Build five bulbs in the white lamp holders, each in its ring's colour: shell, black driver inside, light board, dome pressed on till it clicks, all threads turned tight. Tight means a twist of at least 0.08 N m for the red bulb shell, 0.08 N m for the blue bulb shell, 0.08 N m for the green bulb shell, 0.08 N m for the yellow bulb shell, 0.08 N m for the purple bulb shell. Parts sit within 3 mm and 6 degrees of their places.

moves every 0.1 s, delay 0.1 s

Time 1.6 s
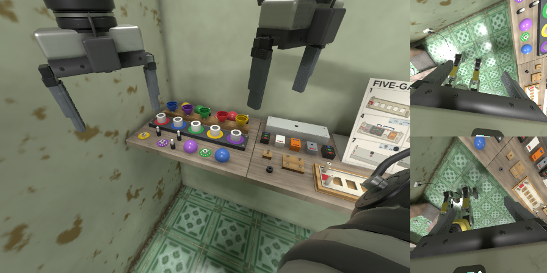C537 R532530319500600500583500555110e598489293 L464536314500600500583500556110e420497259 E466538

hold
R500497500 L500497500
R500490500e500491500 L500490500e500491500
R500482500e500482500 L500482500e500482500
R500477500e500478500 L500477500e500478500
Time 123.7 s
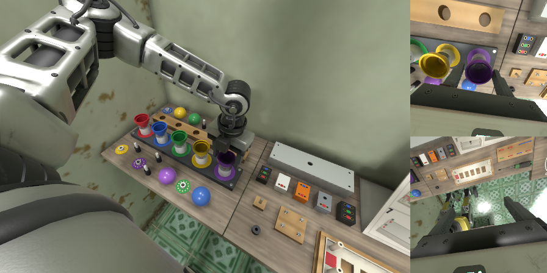C545 R595528237500600500583500445110e595486166 L516603327500600500586500449063e452517338 E533546

L500500500500441500500
L500500500500441500500
L500500500500441500500
L500500500500440500500e500498500
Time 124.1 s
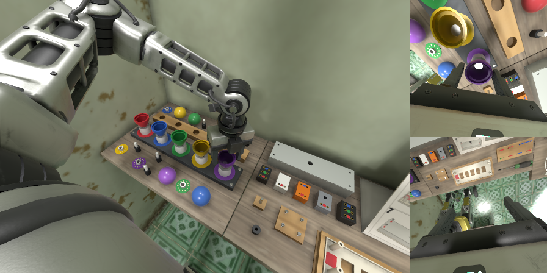C545 R595527237500600500583500445110e595486166 L516602327500600500594500535063e452516338 E533546

L500500500500440500500
L500500500500441500500e501498500
L500500500500441500500
L500500500500441500500e502496499
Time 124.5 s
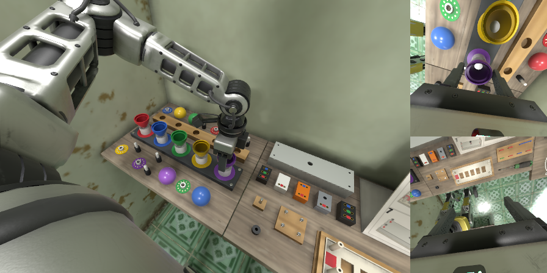C545 R595528237500600500583500445110e595486166 L516603327500600500532500595063e452516338 E533546

L500500500500441500500
L500499500500441500500
L500500500500440500500
L500501500500440500500e502498500
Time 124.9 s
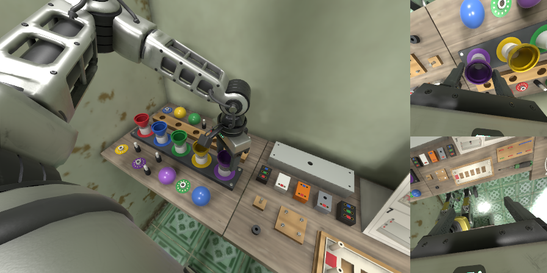C545 R595527237500600500583500445110e595486166 L516602327500600500446500584063e453515338 E533546

L500500500500441501500
L500500500500441500500e503496499
L500500500500440500500
L500499500500449500487
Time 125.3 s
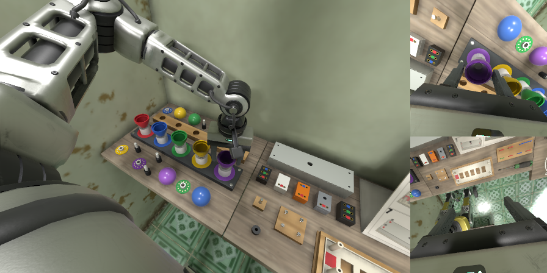C545 R595528237500600500583500445110e595486166 L516603327500600500401500511063e453514338 E533546

L500500500500490500500
L500500500500534500500e500500500
L500501500500556500500
L500501500500560500500
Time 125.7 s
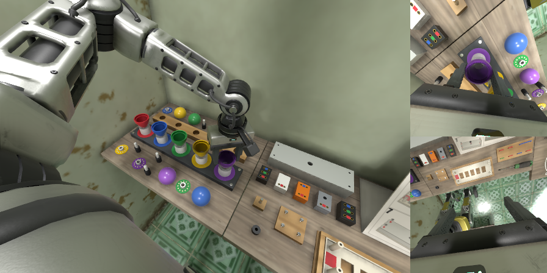C545 R595528237500600500583500445110e595486166 L516602327500600500400500493055e453514338 E533546

L499501500500559500500e499502500
L499501500500559500500
L499501500500560500500
L499501500500560500500e501500500
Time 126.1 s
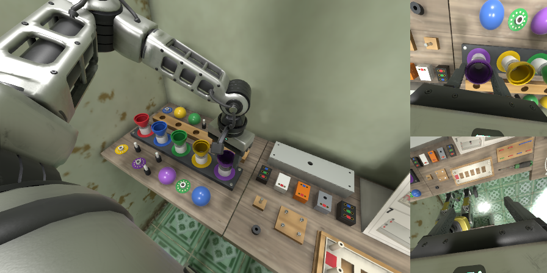C545 R595527237500600500583500445110e595486166 L517602327500600500432500573055e453514338 E533546

L499501500500559500500
L499501500500559500500
L499501500500559500500
L499501500500559500500
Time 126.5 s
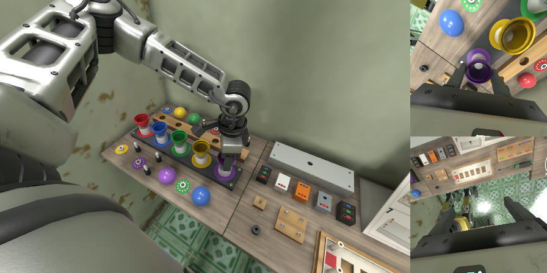C545 R595528237500600500583500445110e595486166 L517603327500600500515500599055e453515338 E533546

L499501500500560500500e500500500
L499501500500560500500
L499501500500559500500
L499501500500559500500
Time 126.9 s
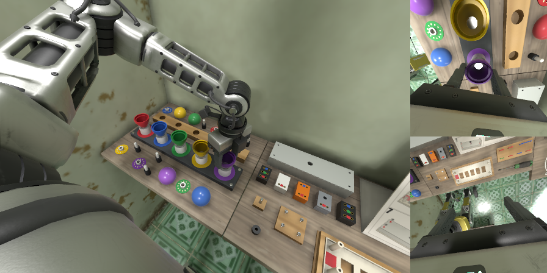C545 R595528237500600500583500445110e595486166 L517603327500600500586500550055e452516338 E533546

L499501501500560500500e500500500
L499501501500560500500
L500501501500559500500
L500501500500559500500
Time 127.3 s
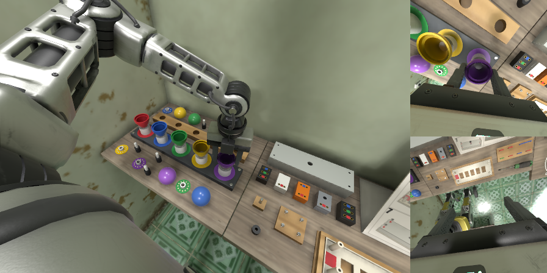C545 R595528237500600500583500445110e595486166 L516603327500600500593500464055e452517338 E533546

L500501500500559500500e500499500
L500501500500555500500
L500501500500535500500
hold
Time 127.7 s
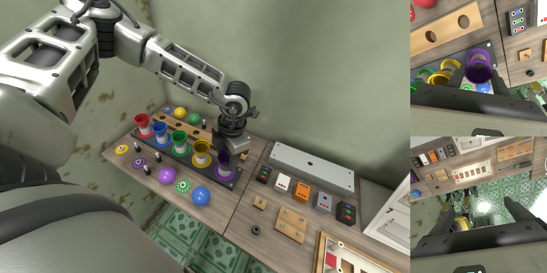C545 R595528237500600500583500445110e595486166 L516603327500600500533500406055e452517338 E533546

L500500500500502500500
hold
hold
L500500500500475500510
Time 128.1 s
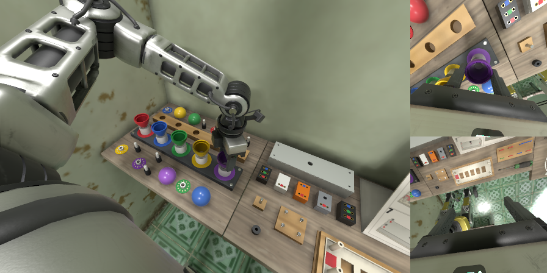C545 R595528237500600500583500445110e595486166 L516603327500600500522500402055e452518338 E533546

L500500500500450500508e500499500
L500500500500441500500
L500500500500441500500e500498500
L500500500500441500500
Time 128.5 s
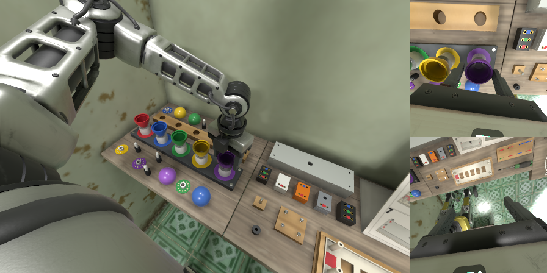C545 R595528237500600500583500445110e595486166 L516603327500600500580500440063e452518338 E533546

L501500500500441500500e503496499
L500500500500440500500
L500500500500440500500
L500500500500441500500
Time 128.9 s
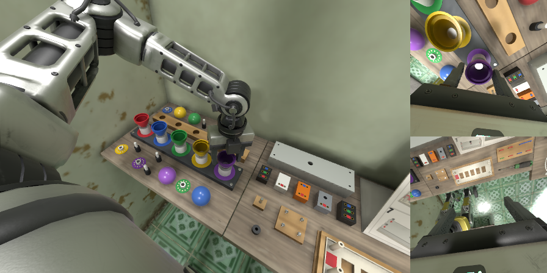C545 R595527237500600500583500445110e595486166 L516603327500600500597500524063e453516338 E533546

L500500500500441500500e501498500
L500500500500441500500
L500500500500441500500
L500500500500440500500e500499500
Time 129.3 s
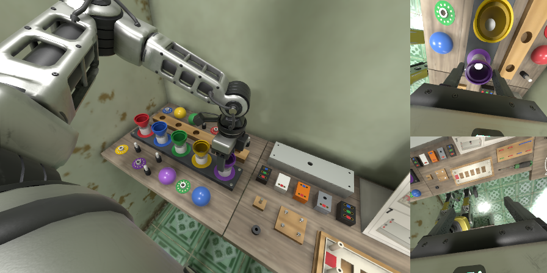C545 R595528237500600500583500445110e595486166 L516603327500600500542500591063e453516338 E533546

L500500500500440500500
L500500500500441500500e502497499
L500500500500441500500
L500500500500441500500
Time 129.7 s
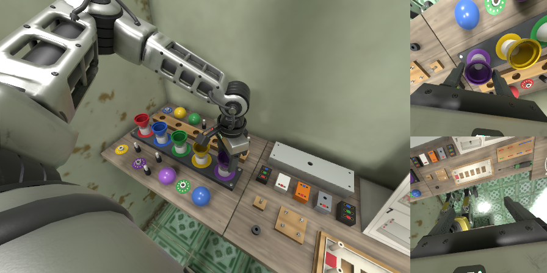C545 R595528237500600500583500445110e595486166 L516603327500600500456500590063e453515338 E533546

L500500500500440500500e501498500
L500500500500440501500
L500500500500441501500
L500500500500441500500e502497499
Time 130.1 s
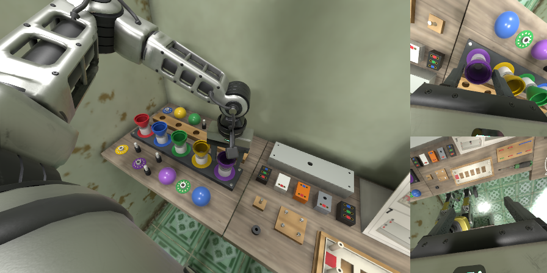C545 R595528237500600500583500445110e595486166 L516603327500600500402500521063e453515338 E533546

L500500500500449500487
L500500500500490500500
L500501500500534500500
L500501500500555500500e501500500
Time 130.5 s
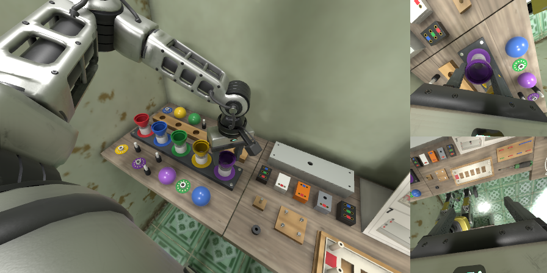C545 R595527237500600500583500445110e595486166 L516603327500600500401500483055e454514338 E533546

L500501500500559500500
L499501500500560500500
L499501500500560500500
L499501500500560500500e500500500
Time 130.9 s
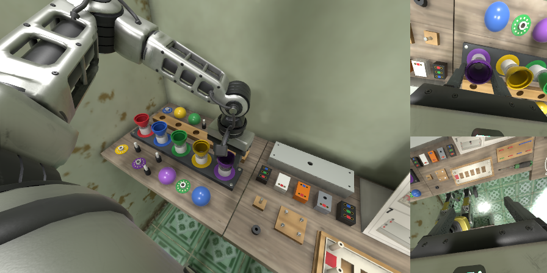C545 R595528237500600500583500445110e595486166 L517603327500600500424500566055e453515338 E533546

L499501500500559500500
L499501500500559500500
L499501500500559500500
L499501500500560500500
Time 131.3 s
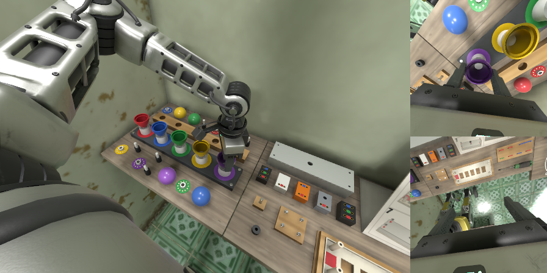C545 R595528237500600500583500445110e595486166 L517603327500600500504500600055e453516338 E533546

L499501500500560500500e500500500
L499501500500559500500
L499501500500559500500
L499501500500559500500
